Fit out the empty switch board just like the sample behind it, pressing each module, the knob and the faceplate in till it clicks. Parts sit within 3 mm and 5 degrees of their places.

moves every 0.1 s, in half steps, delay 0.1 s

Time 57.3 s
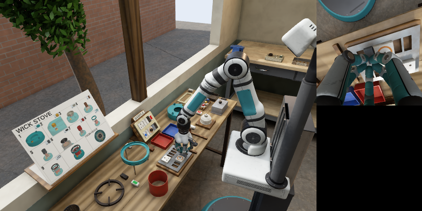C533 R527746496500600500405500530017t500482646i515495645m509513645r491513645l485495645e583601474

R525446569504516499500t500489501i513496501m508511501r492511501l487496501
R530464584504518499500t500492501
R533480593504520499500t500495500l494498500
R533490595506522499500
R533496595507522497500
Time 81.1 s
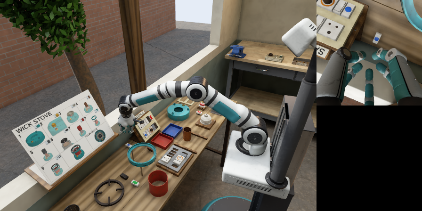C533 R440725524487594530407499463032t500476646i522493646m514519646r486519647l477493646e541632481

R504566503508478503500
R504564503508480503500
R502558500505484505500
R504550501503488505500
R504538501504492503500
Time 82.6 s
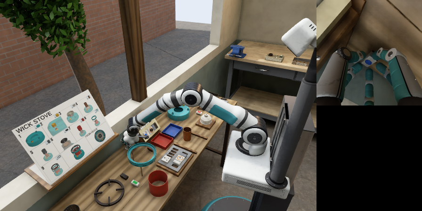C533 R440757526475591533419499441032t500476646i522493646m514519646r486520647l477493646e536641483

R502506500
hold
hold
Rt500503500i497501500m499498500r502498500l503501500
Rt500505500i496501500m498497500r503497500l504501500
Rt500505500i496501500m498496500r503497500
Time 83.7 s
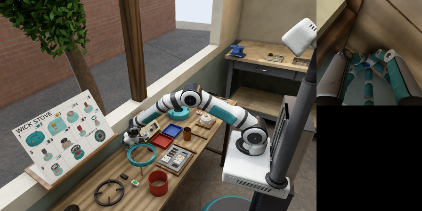C533 R439759525474591533419498441024t500481645i519493646m511515645r486517646l483495645e535642483

R504488501
R504480501i494502497r502498499
R504478501i494501498m500496499
Rt500502499i496500498r499502501l499500500
R502494502m501496499
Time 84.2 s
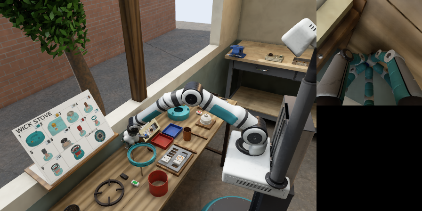C533 R440756525474591533419498441018t500482645i518495645m509515644r490512644l486496643e536640483

Rt500501500r501500500
R502498500
R502484500
R502458500502500500500t500502499i496501499m501497499
R502430498
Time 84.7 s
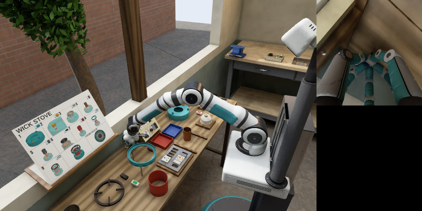C533 R440754526475591533419499441018t500481646i518494645m510514644r491513644l485495643e537639483

R503410494502500500500
R506398491504500499500
R506396487504500499500
R506398477504500499500t500503499m500497499l501500500
R506402463504500499500r500499500
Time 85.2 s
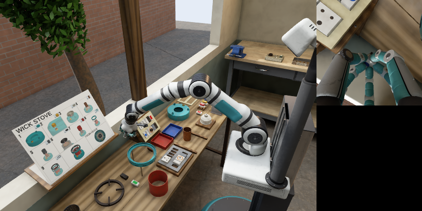C533 R440731523475590536419501441018t500481645i518494646m510514644r491513644l485495643e544628479

R511414445504500499500
R514432429504498499500t500502499
R517460414506498499500
R518488404506500499500
R519506400504500499500i497501498
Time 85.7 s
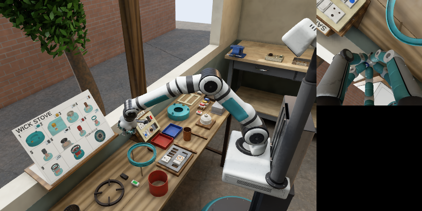C533 R443710504475588541420505440018t500481646i518494646m510514645r491513644l486496643e553617470

R519516402504500499500
R521522402506500501500
R519522400506498501500
R519520400504498499500
R519520400504500499500
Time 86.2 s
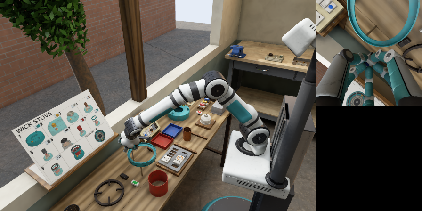C533 R448716476474585545420508440018t500481646i518494645m510514645r491512644l486496643e555615458

R519522402504500499500
R521522402504500499500
R521524402504498499500
R519528402506498501500
R518540408506500501500
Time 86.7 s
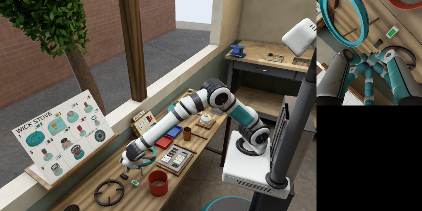C533 R453721451475584549421511440018t500481646i518494645m510514645r491512644l486496643e554618446

R516554416504500499500
R514568431
R511580445502498500500
R511588459504498501500
R508592475
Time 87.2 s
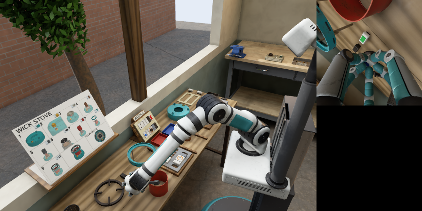C533 R457741429475581553421515441018t500481646i518494645m510514645r491512644l486496643e548629433

R504582487502500500500
R503562496t500503498i497501499
R504538501l499500500
R504514501
R502500500
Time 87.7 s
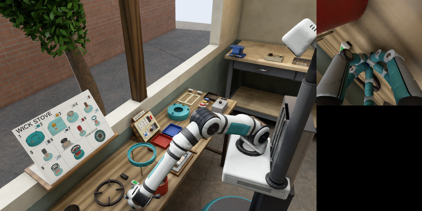C533 R457759426475580554421516441018t500482645i518494646m510514645r491512644l486496643e542641427

hold
hold
R502500502
R502504502500498502500t500502499i498501499m500498499
Rt500501500i499500500m500499500
R504502501500500500500t500499500i501500500m501500500r500501500
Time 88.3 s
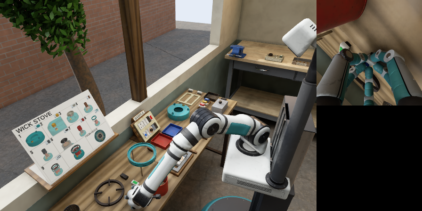C533 R457759426474580554421515440018t500481645i518494646m509514644r490512644l485495643e541641427

Rm501501500l499500500
Ri502500500r499502500l498499500
Rt500500499m501502500
R502498500m501501500
R502488500i501500500
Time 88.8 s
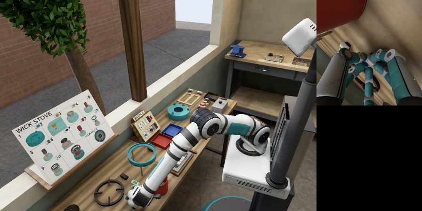C533 R457759426474580554421515440022t500479645i519494646m511515644r490514644l484495643e541641427

R502476500
R502468502t500500501i501499501m501501501r499502501l499500501
R502466502498504500500t500496502i504499501m503504502r497505502l495498502
R501476504492526501500t500492502i507498501m505507502r494508502l491497503
R499484506486550500500t500489501i510497500m507509501r493510502l488496502
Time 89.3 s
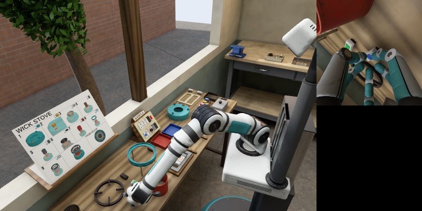C533 R457753426476581554419514443027t500477646i522493646m512518646r488517645l481494645e543638428

R497490508482566501500t500488500i511496500m508510500r492511501l487496501
R497494508481572505500t500492500m506507500
R499496508481572507500
R501494508482572509500
R500494510484574513500
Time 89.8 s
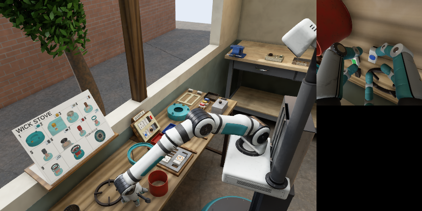C533 R457752427505590544400505501055t500464647i534489647m521528646r479529647l467489646e537645432

R499494508485574516500
R501496508487572516500
R501496508489572518500
R501498508493568519500
R503500509495558515500
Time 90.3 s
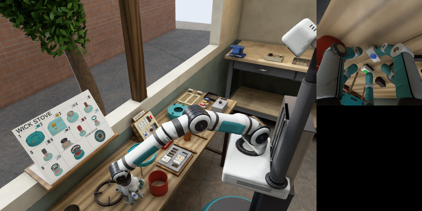C533 R456751429515596524425495565055t500464647i534489647m521529646r479529647l466489646e534645439

R503500505498534510500
R502498502499512504500
hold
hold
R501508506500510500500
